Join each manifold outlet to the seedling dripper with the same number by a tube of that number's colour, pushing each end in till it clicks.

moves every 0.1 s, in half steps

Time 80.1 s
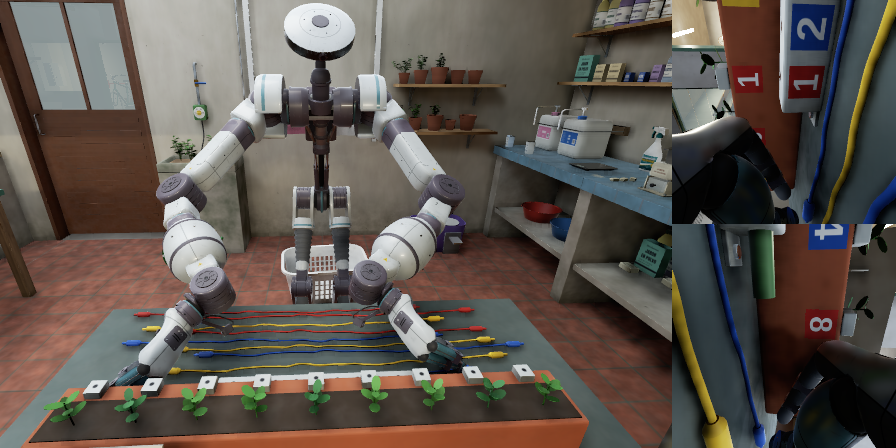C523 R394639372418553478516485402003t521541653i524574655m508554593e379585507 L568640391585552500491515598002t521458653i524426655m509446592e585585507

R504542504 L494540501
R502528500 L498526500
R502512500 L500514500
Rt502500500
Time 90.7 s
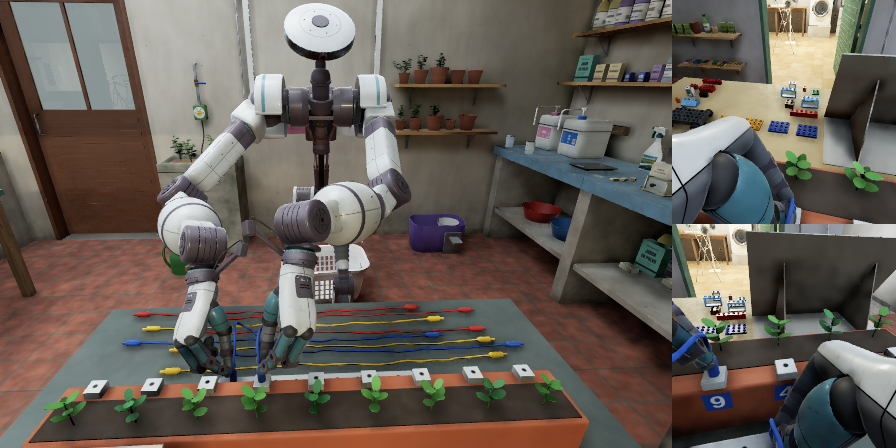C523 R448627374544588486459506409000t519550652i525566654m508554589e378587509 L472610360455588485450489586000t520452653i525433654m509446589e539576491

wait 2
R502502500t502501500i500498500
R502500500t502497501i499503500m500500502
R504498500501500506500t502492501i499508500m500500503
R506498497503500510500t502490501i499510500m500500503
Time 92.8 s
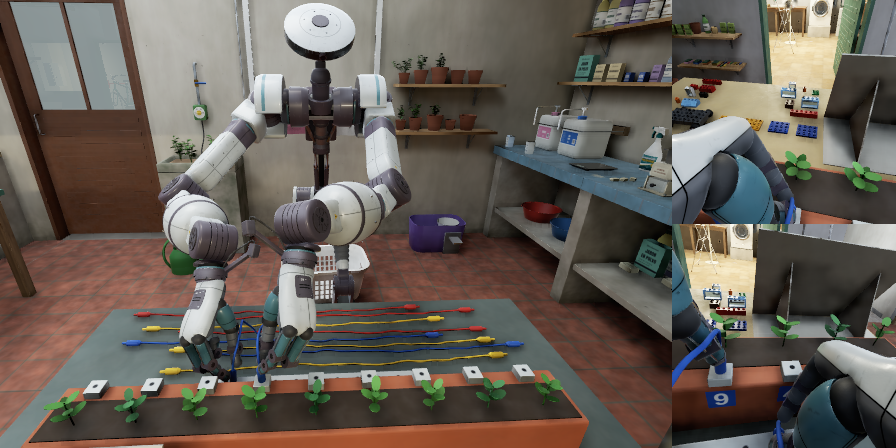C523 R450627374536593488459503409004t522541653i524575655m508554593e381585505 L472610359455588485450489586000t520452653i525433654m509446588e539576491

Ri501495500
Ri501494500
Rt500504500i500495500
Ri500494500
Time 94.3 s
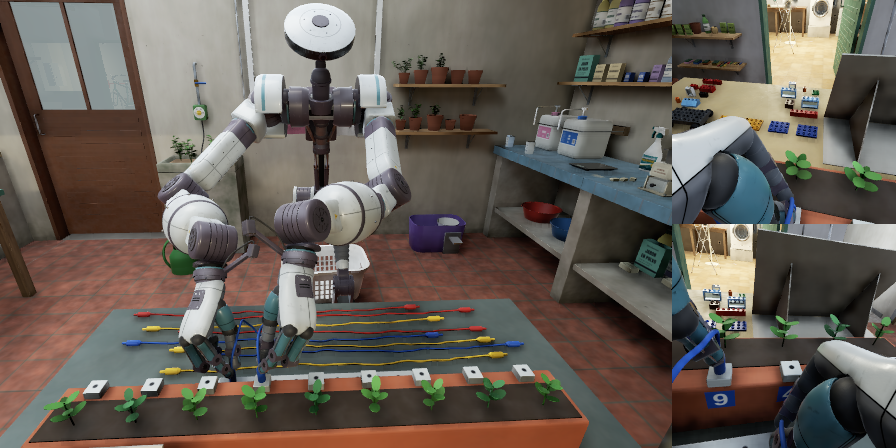C523 R449627374536592487459503409000t522545654i525566655m508554590e381584505 L472610360455588485450489586000t520452653i525433654m509446588e539576491

R498530500
R498536500
R498540502
R500538500
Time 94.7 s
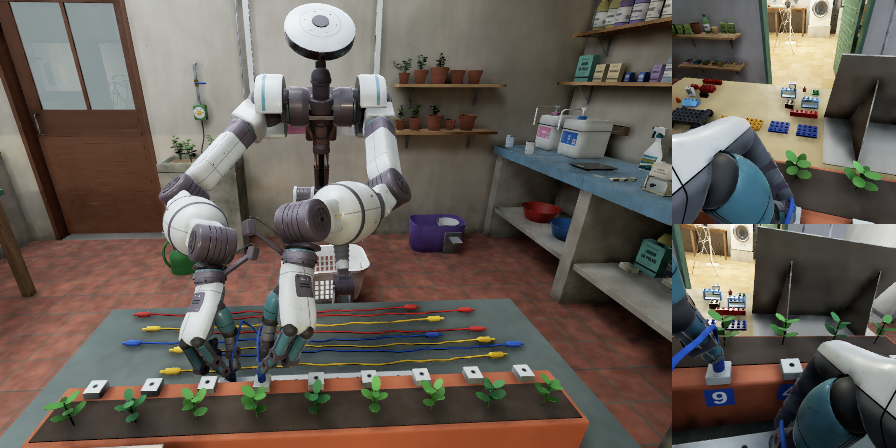C523 R449628374536592487459503409000t522544654i525566655m508554590e381585506 L472609360455588485450489586000t520451653i525433654m509446588e539576491

R498544500
hold
R500542502
R500528502 Lm500500501
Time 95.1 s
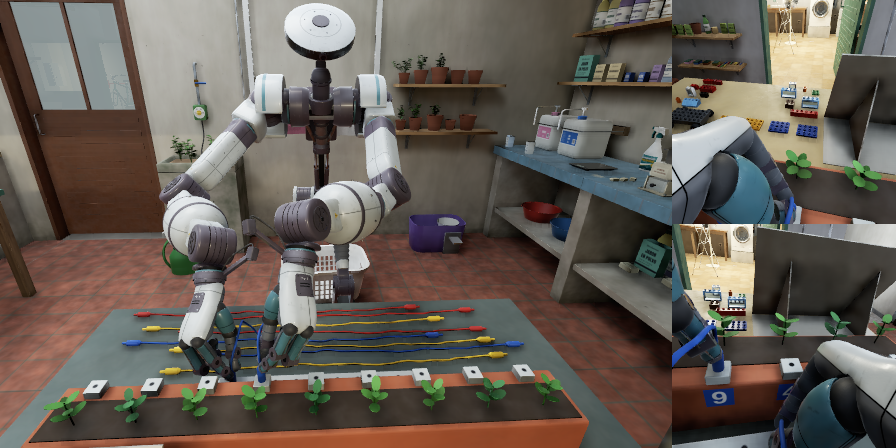C523 R449628374537592486459502409000t523544654i525566655m508554590e381585506 L472609360455588485450490586000t520451653i525433655m509446588e539576491

R502512502
R502504502
R502500502 Li501505499
R502498502
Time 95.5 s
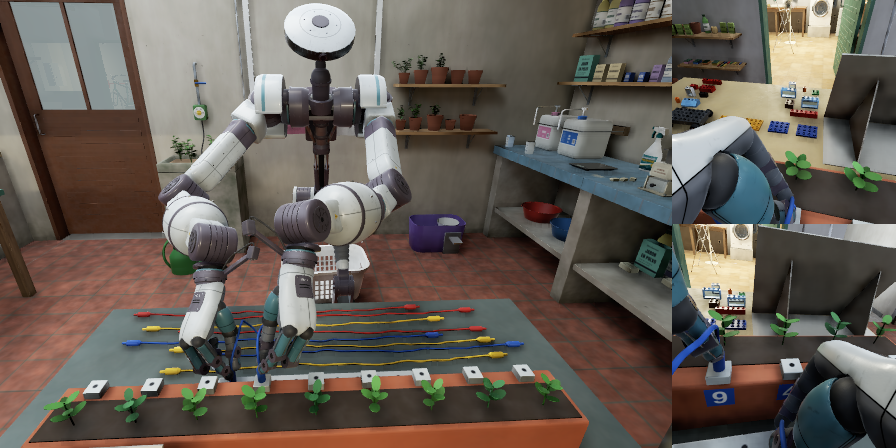C523 R449628374536593487459503409000t522544654i525567656m508554590e381585506 L472610360455588485450489586000t521451653i525433654m509446589e539576491

hold
L498502500
Lt501495498
hold
Rt500505498i501496498 Lt501498499i500502499m500500501
Rt500500499i500502499m500500502 Lt501503500i499496500m500500503
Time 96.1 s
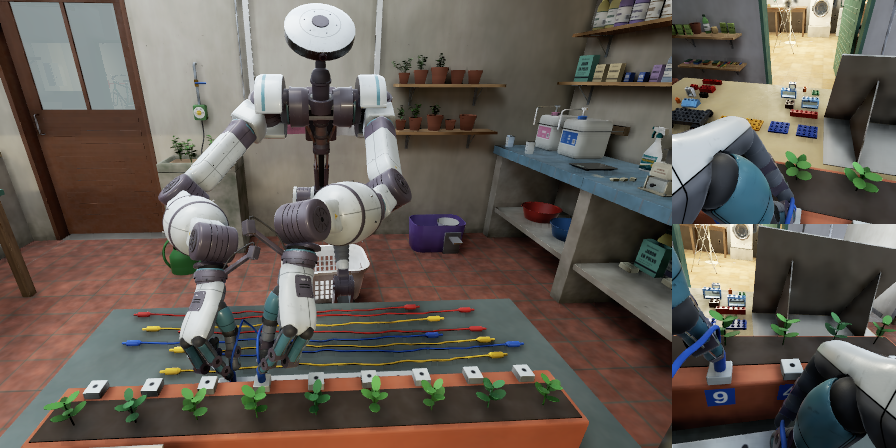C523 R449628374536593487459503409000t521545653i525568656m508554590e381585506 L472609359455588485450489586000t520451652i525433655m509446589e539576491

Rt500497500i499506499m500500503 Lt501507501i499492500m500500504
Rt500497500i499507499 Lt501507501i499492500
Rt500497500i499506500 Lt501507501
R498502500i500503500 Lt501503500
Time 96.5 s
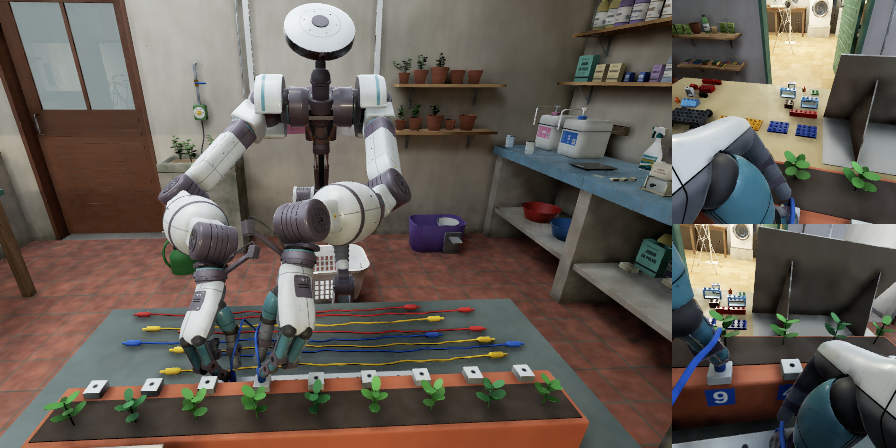C523 R449627374536593487459503409002t521542653i524575655m508554593e381585506 L471610360455588485450489586003t521459653i524425655m509446593e539576491

Rt500499500 Lt501501500
Lt500499500
hold
R500500500 L502500500
R496490502 L506492501
R490478505 L512480505
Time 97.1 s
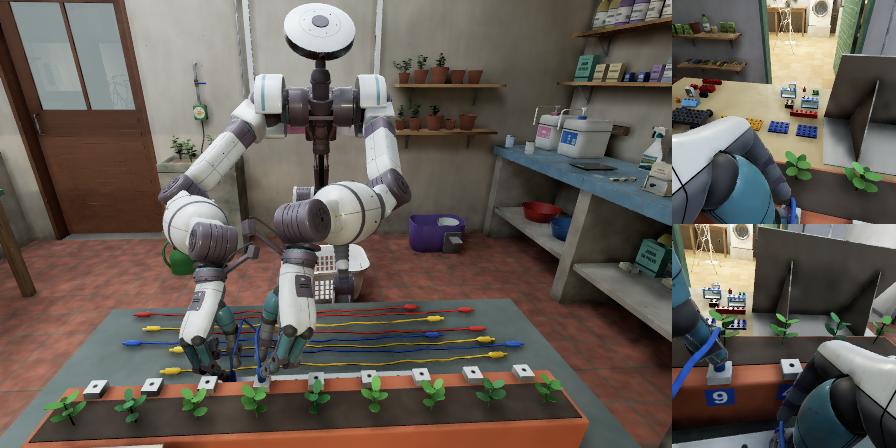C523 R449627374536593488459503409003t521541653i524575654m508554593e381585506 L472609360455588485450489586002t521458653i524425655m509446593e539576491

R473464510e470480505 L529466511e538500501
R459456518500498504500 L546458520
R456454520502496518500 L567454526501502492500
R464460519503492530500 L577454531504504482500
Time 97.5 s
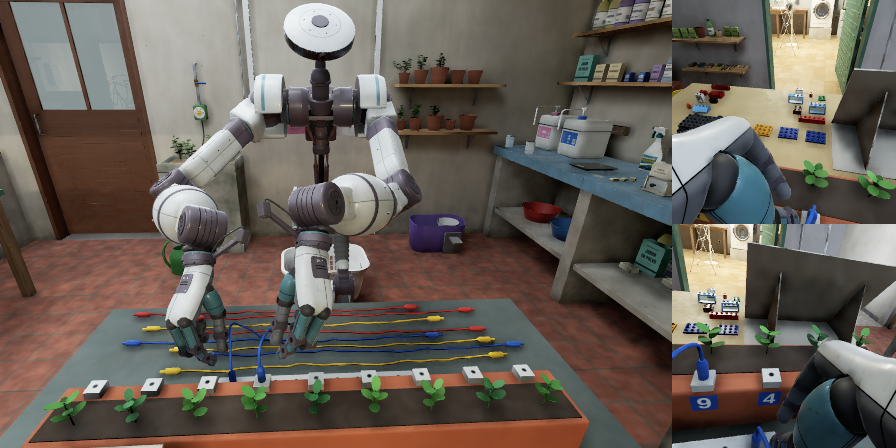C523 R442619377531594488460501408003t521541653i524575654m508554593e374580507 L480601363456589485450491586002t521458653i524425655m509446593e549577492

R469466517503490538500 L587460530505506471500
R471474515504490540500 L591470532507508467500e566476498
R471482515504490540500 L591480534507510465500
R473486514504490540500 L595484534507510465500
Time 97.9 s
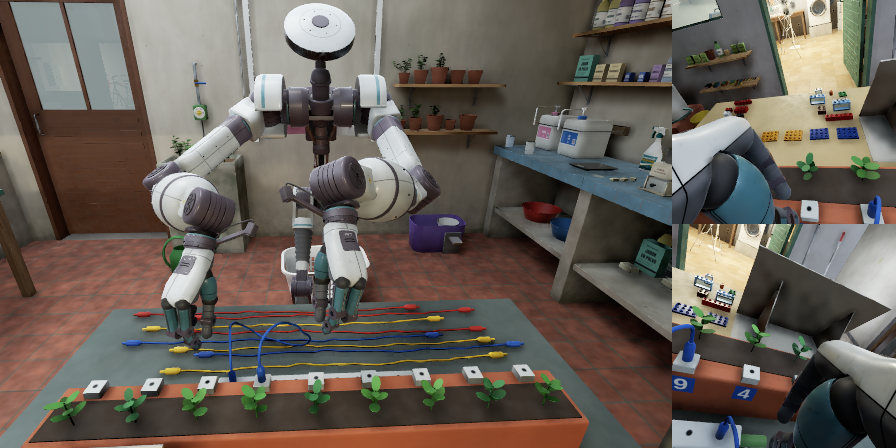C523 R434613381505599491467493406003t521541653i524575654m508554593e371574505 L499595370476596489453498588002t521458653i524425655m509446593e563574493

R477492516504490540500 L595492534507508465500
R479498516503490538500e499476488 L595498534507508465500
R479504514503492538500e499478490 L593504534507508467500
R479510512504492540500 L595508534507508467500
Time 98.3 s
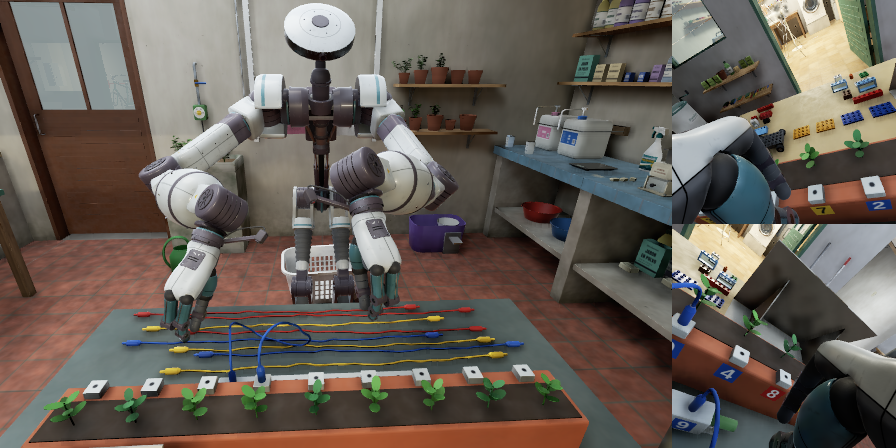C523 R428612384479597492476487404003t521541653i524575654m508554593e371569503 L520594377499600493459506591002t521458653i524425655m509446593e576572495

R481516514504490540500 L595514534507506467500e566490520
R483520514503490538500 L593518534507506467500e566490522
R483526514501490538500 L591522532505508469500e563492526
R485530511501490538500 L589524532505508469500e559494529
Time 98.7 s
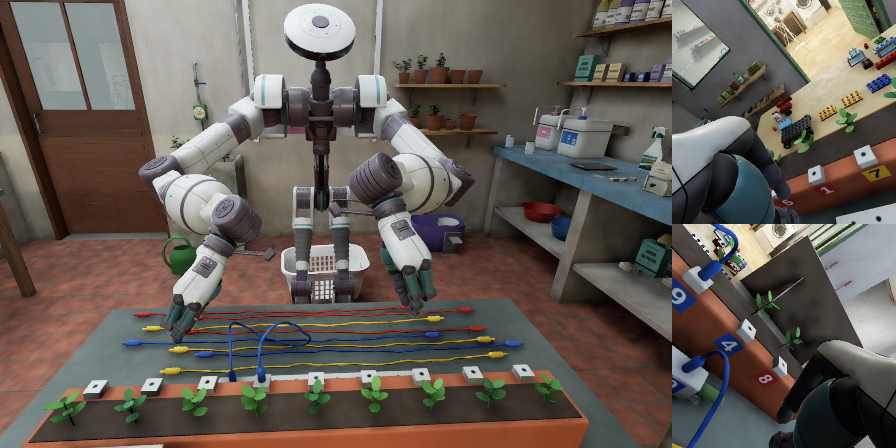C523 R423616387453588491487483402003t521541653i524575654m508554593e372569502 L540597385521598497466511593002t521458653i524425655m509446593e589570500

R485534511502490540500 L591528532507508467500e557496531
R485542511504492540500 L589536534507506467500e555498531
R487546511503492538500 L589540532505506465500
R489548509503490538500 L587542530505508465500
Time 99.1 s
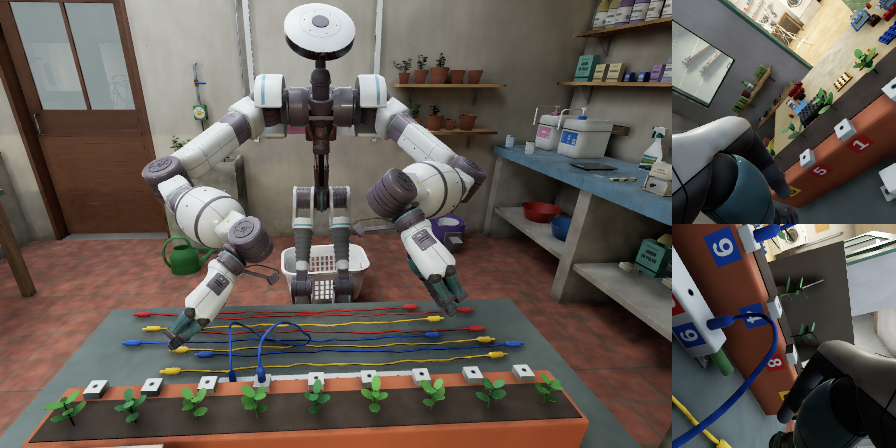C523 R419623389431572489498483402003t521541653i524575654m508554593e374570501 L560603391544590498473515595002t521458653i524425655m509446593e601570507

R491554509502490540500 L583548531507508465500
R493558507501490536500 L577550529507508463500
R494562505502494524500e522518496 L571556528507508463500e533502527
R494558505501498510500 L566562524507508463500e528504524
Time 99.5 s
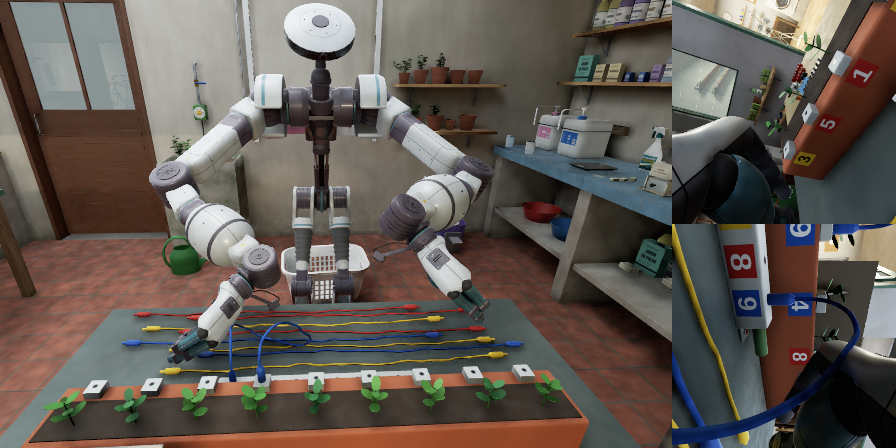C523 R417634390417554485508485401003t521541653i524575654m508554593e379574500 L577613398565576499483516597002t521458653i524425655m509446593e609571514

R498536502 L556564521505508463500e518508520
R498516502 L548570520505508465500
L538574517505508469500
L531584515504506476500
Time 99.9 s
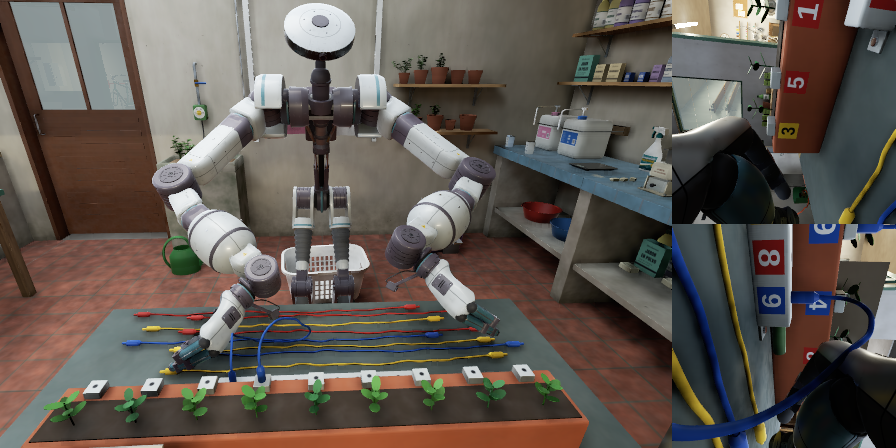C523 R417639390417553485508485402003t521541653i524575654m508554593e380575500 L588626402581558497493515599002t521458653i524425655m509446593e612574517

L519578508503504486500e488526505
L510562503e488518501
L502534500
hold
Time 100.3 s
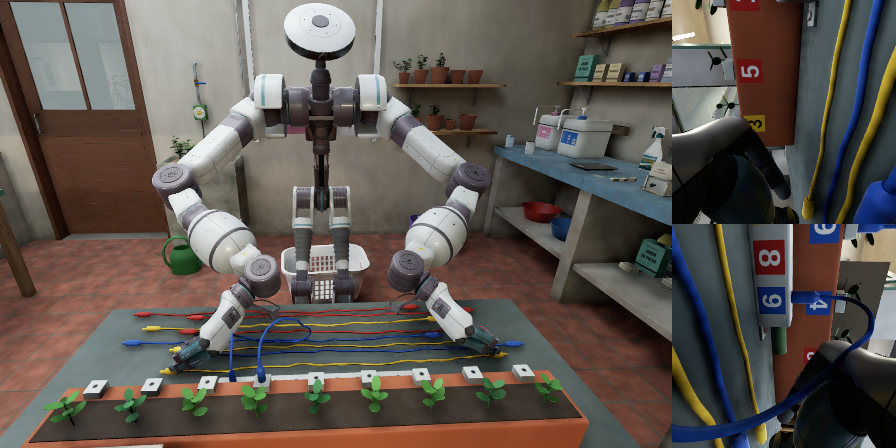C523 R417639390417553485508485401003t521541653i524575654m508554593e380575500 L591639403585552497495514599002t521458653i524425655m509446593e609578518

hold
L500500502500500500500
hold
hold
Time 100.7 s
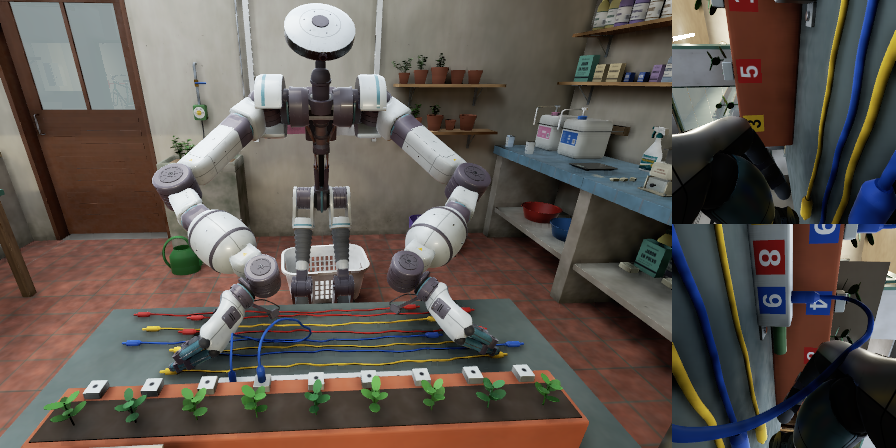C523 R417639390417553485508485401003t521541653i524575654m508554593e380575500 L591639403585552496495515599002t521458653i524425655m509446593e609578519

L500500498
R500498498 L498500498
hold
hold
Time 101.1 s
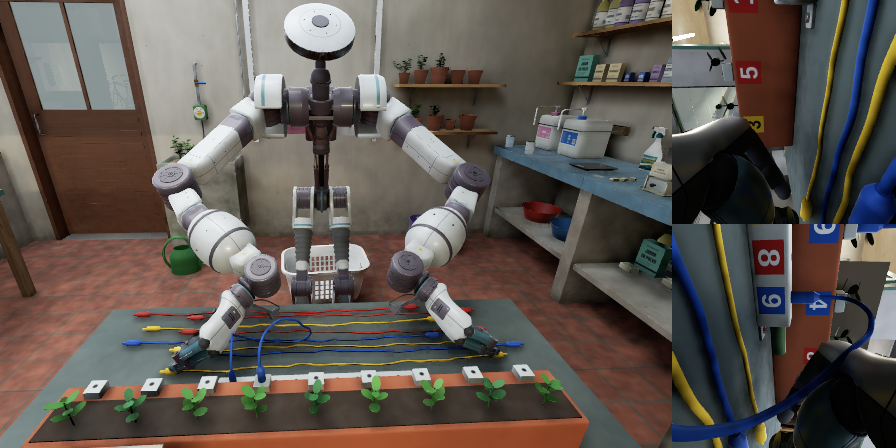C523 R417639390417553485508485402003t521541653i524575654m508554593e380575500 L591639403585552496495514599002t521458653i524425655m509446593e609578518

hold
R504518502 L498516500
R508534501 L494532499
R508538501 L494538501
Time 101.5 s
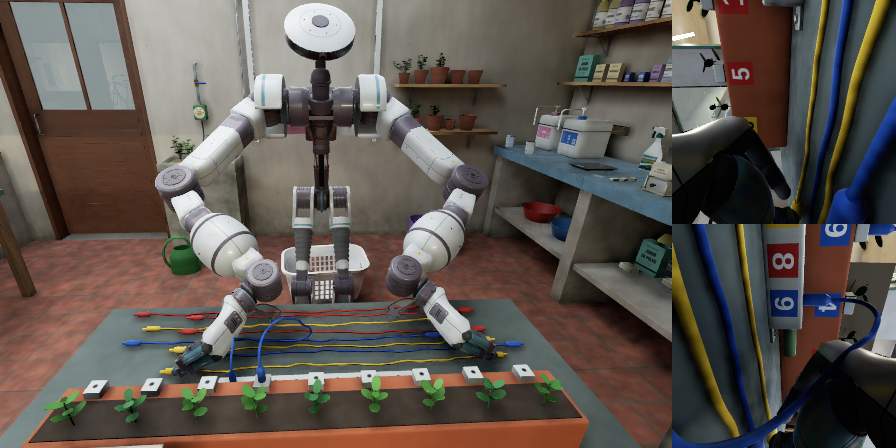C523 R417642390417553485508485401003t521541653i524575654m508554593e382577500 L590642403585553497495514599002t521458653i524425655m509446593e608580518

R504526498 L498528498
R502514500
L500506500
Rt503500501 Lt504501500
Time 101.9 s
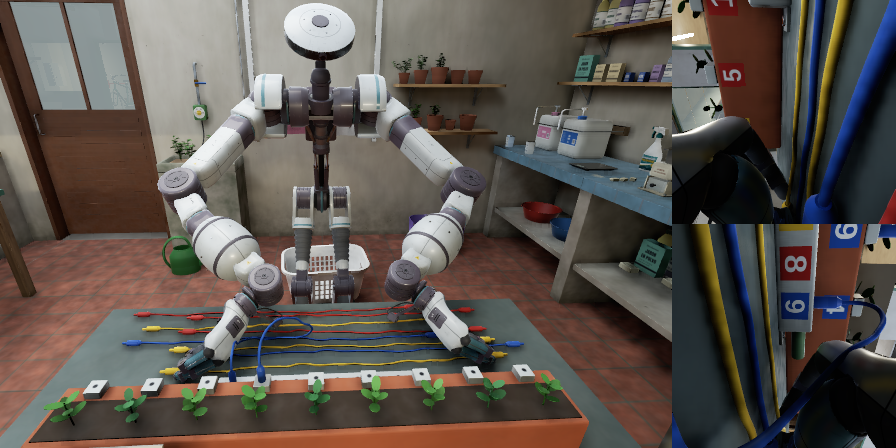C523 R418645390417553485509485401002t519542653i524575654m508554593e383579500 L590646403585552497495514599002t518457653i524425655m509446593e606582518

hold
Rt503500501 L500504500t504499500
R498506500t503504500i500497500 L500506500t503496501i500504501
R498510498t503505500 L500508500
Rt503506500 L502508498t503496501i500505500
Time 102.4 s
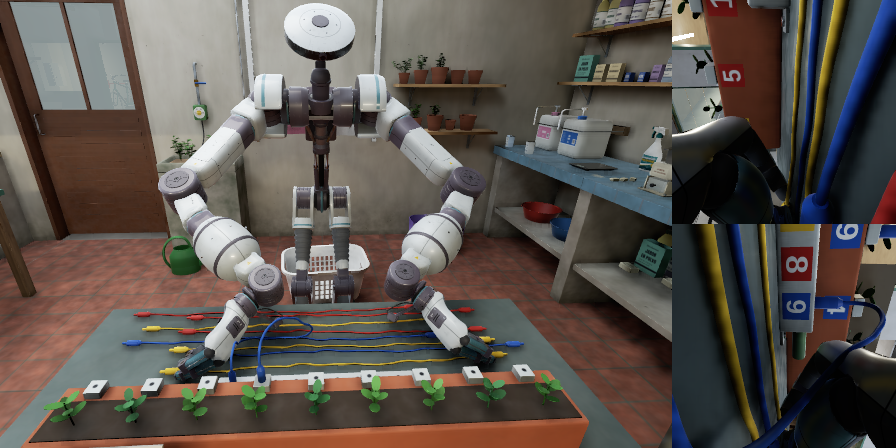C523 R418645390417553485508485402000t518545653i524573655m508554593e384579500 L590646403585552496495515599000t518456654i524426656m509446593e606582518

R498508498t503505500i500496500 Lt504494500i501507499
Rt503506500 L502508498t503493500i501509499
Rt503502500i500499500 Lt505487496i503515495m500500498
R498500498t504507498i501495498m500500499 L502500500t504491498i502511497m500500497
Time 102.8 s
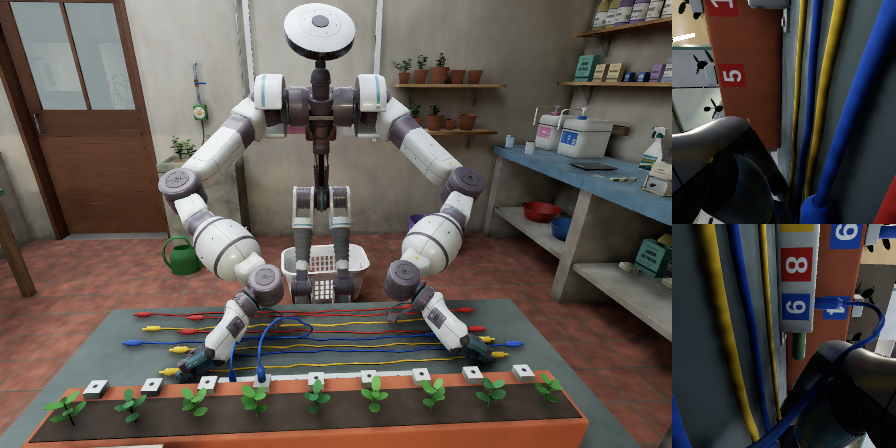C523 R418645390417553484509485402000t518547654i524572655m508554593e384579500 L590646403585552496495515599000t518452654i524429656m509446592e606582518

R498490498t503509498i501492498m500500498 L502492500t504491498i502512497
R498474498t503508498m500500497 L502474498t503492498
R498460498t502507498e486478495 L502460498m500500499e514478495
R498468502 L500466500i501510497
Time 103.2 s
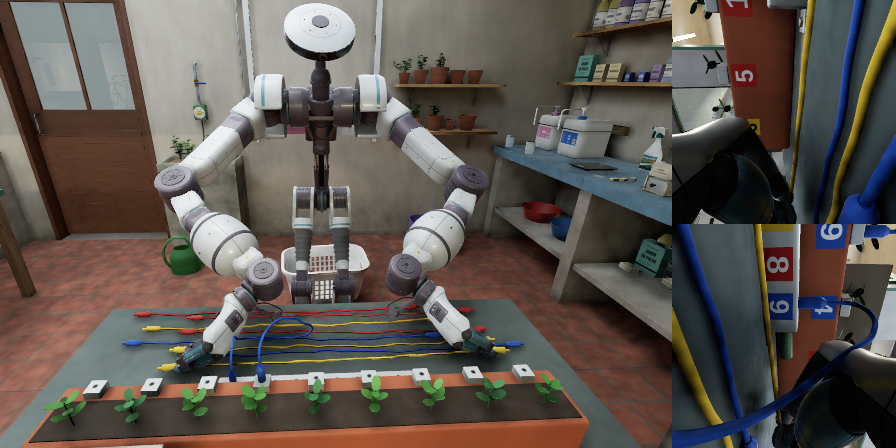C523 R418640390417553484509485402000t520549653i524570655m508554590e382577500 L590640402585552496495515599000t519453654i525432656m509446590e608580518

R498488502t502508498m500500499 Lt502489497i501510497
L502502502
Rm500500499
Rm500500499 Lm500500499
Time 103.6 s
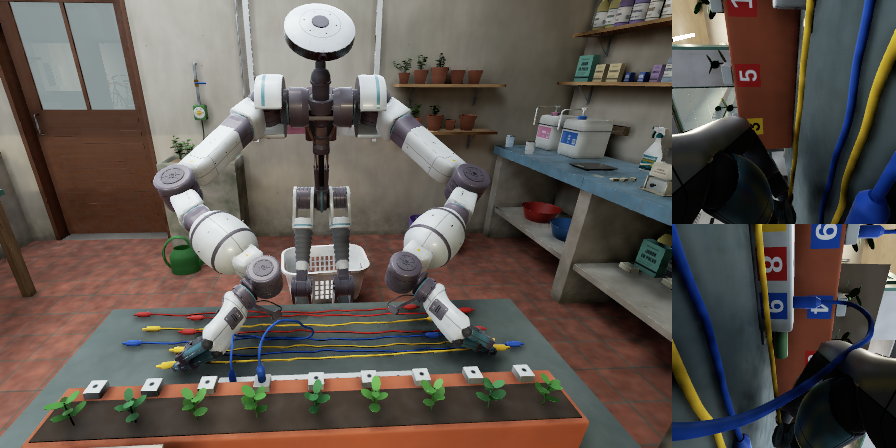C523 R418639390417553485509485402000t520549654i524570655m508555589e381576500 L590640402585553496495514599000t519453654i524432656m509446589e609579518

hold
hold
hold
hold
R499482512 L499482512
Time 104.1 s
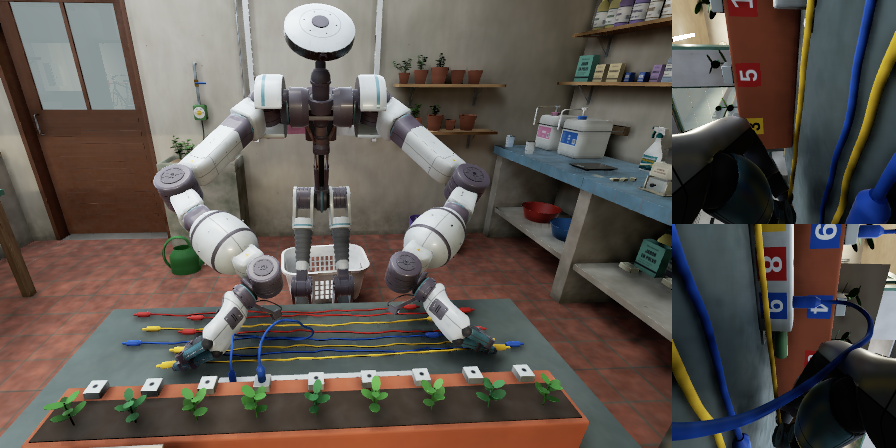C523 R418639390417553485509485402000t520549654i524571655m509555588e381576500 L590640403585553496495515599000t519453654i524432656m509446588e609579518

R501460530500500498500 L499460528498500502500
R499436554497500490500 L496436549495498510500m500500501
R499430574492502481500m500500501e429476535 L494430569490498519500e562474545
R498434591484502477500e422480545 L494432585482498522500e569476558
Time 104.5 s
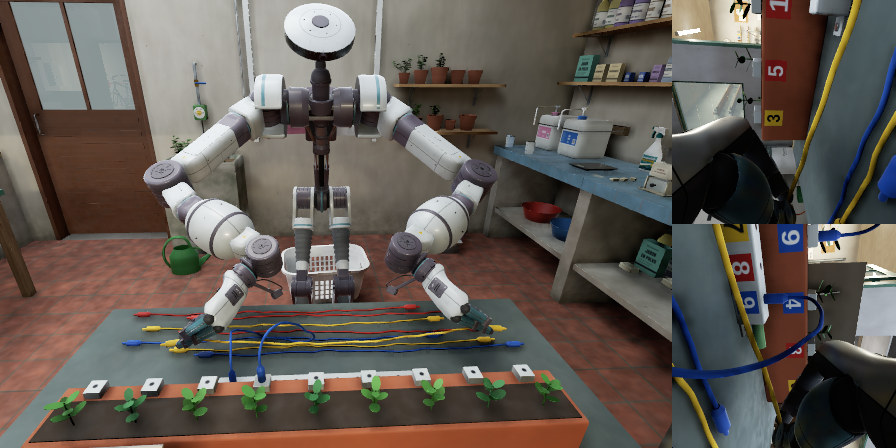C523 R418631398419557484508483402000t520549654i524571655m509555588e371572504 L589631409582556495494517598000t519453654i524432656m509446589e618575524

R499444599478502478500e426490553 L494446595478498520500e568484568
R497460605478502480500e431500558 L493460599476498518500e561494573
R497464605476502480500e437500560 L493464599474498518500e557492573
R500470606476502478500e443502559 L491468599472498521500e551492574
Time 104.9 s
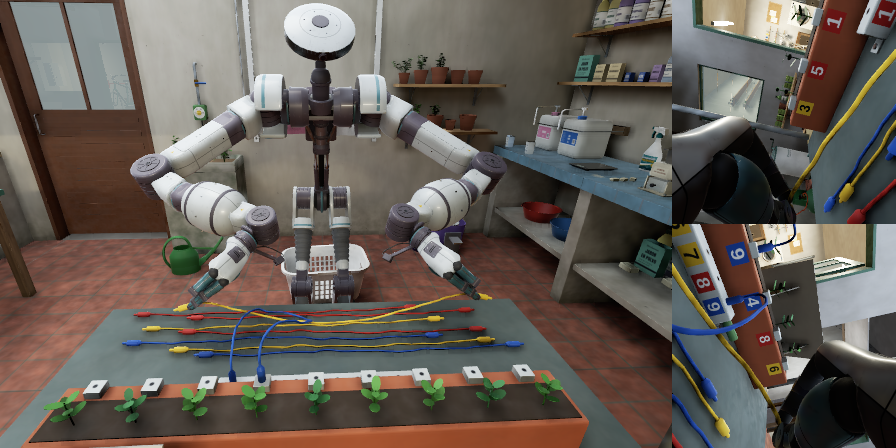C523 R418620417429566475504468405000t520549654i524571655m508555589e356571516 L587621428573566485491531594000t519453654i524432656m509446589e631572539

R501470604474502476500e447502559 L487468598472498523500e547490572
R504466594474502476500e455502554 L482464588472500523500e540490565
R509464578474500474500e464502547 L478460572470500523500e533490555
R513464559474500474500e471502539 L475456552470500523500e524492542
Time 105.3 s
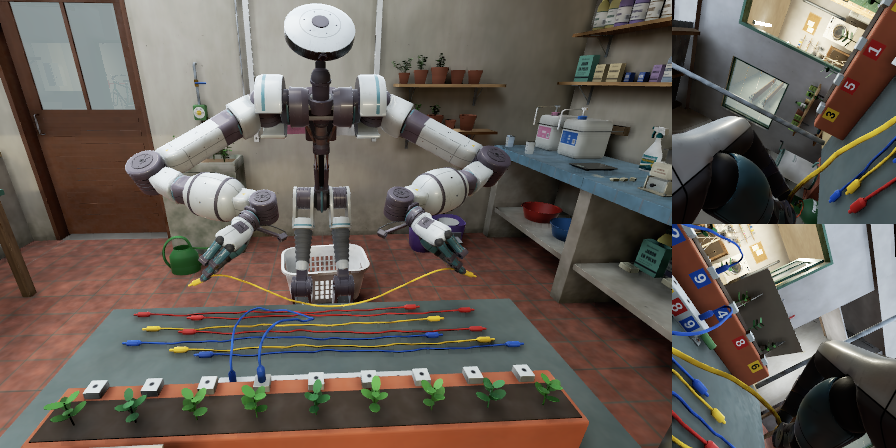C523 R420612439443572460496449414000t520549654i524571655m508555589e346571528 L583612448561573468483550585000t519453654i524432656m509446589e640570553

R516464543474500474500e481502530 L469454537472502525500
R518466522476500474500 L468454519472502527500
R519468508477498472500 L468456507472502527500
R522470498477496470500 L465462495474504528500
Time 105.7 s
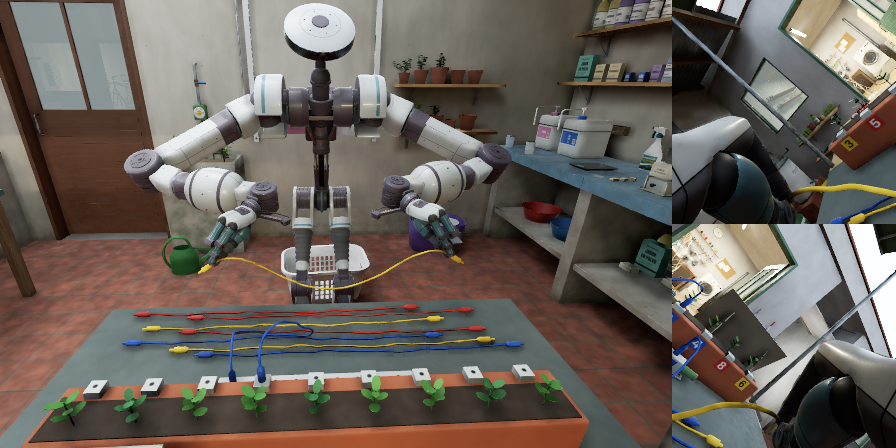C523 R424605444458573447485436424000t520549654i524571655m508555589e342571533 L576603452546575453474563574000t519453654i524432656m509446589e643569558

R523474492479496470500 L463466485476504528500
R529476483481496468500m500500499 L457468474477504530500m500500499
R532478475483496467500e506506495 L452470462479506532500e484516481
R539478464487496467500e513508487 L447474451483506534500e477518468
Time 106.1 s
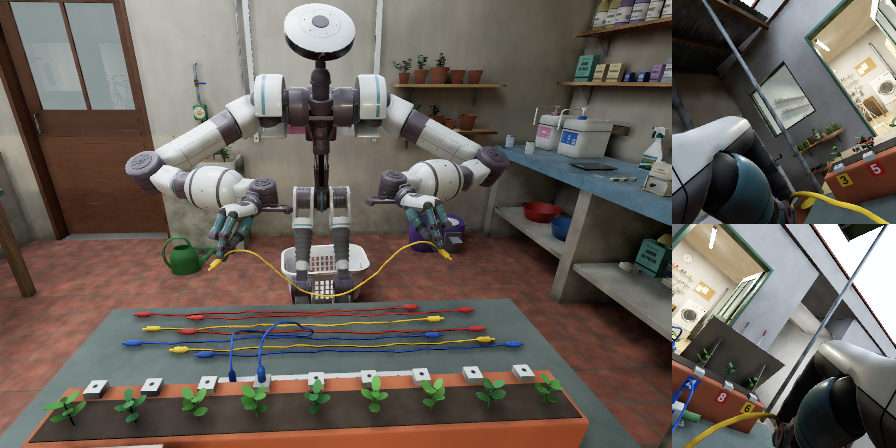C523 R431600441477573436472432433000t520549654i524571655m508555589e342573535 L567596447528574439462567564000t519453654i524432656m509446589e641572556

R546478456491496465500e520510480 L438474437487506533500e468524457
R550482449495496464500e526516476 L433478428491506533500e459530447
R551482445495496468500e530516471 L433482424493506533500e453532444
R551486441497496472500e535518469 L435486422493504531500e449532442
